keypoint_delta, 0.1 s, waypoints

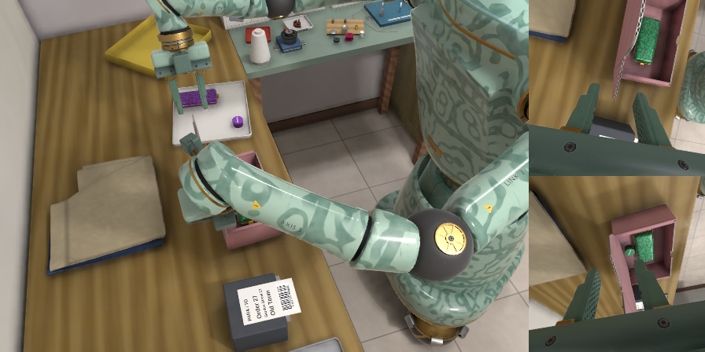R -187 632 725, 10 91 -40, 97 0 25, 40. L -111 633 453, -12 91 40, 96 0 28, 40. Base. Camera 824, -4 77 64, 100 6 0

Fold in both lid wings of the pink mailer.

R493502493503500500501500504 L501499499498501500498500499 B500500500
